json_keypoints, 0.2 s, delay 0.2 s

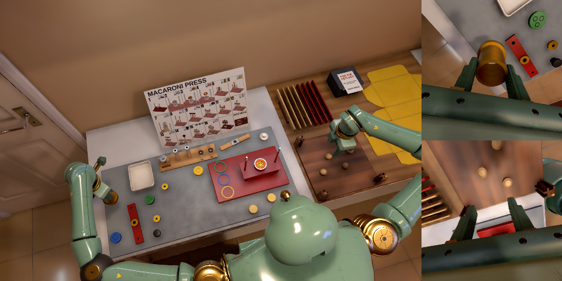R 425 -327 184, 0 0 -100, -99 11 0, 52. L 486 554 173, 0 0 -100, -73 -69 0, 45. Base. Camera 75 193 1240, 43 -6 -90, -26 -96 -5
{"right": {"points": [425.2, -327.5, 304.1, 460.8, -331.6, 184.0, 389.0, -323.4, 184.2]}, "left": {"points": [486.0, 553.6, 293.0, 461.8, 531.4, 173.1, 509.2, 576.3, 173.0]}, "base": [0.0, 0.0, 0.000]}

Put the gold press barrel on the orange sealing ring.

{"right": {"points": [425.1, -328.1, 303.9, 460.7, -332.1, 183.8, 388.8, -324.0, 184.0]}, "left": {"points": [527.2, 506.7, 370.0, 507.5, 488.7, 249.9, 546.7, 525.7, 250.1]}, "base": [0.0, -0.1, 0.000]}
